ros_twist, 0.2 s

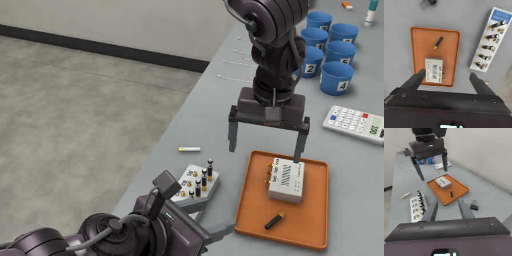R 553 95 138, 42 79 -44, 88 -47 0, 50. L 592 291 121, 0 0 -100, -100 -8 0, 110. Camera 664 -302 642, -27 73 -63, 94 34 0

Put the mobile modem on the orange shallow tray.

finished: true
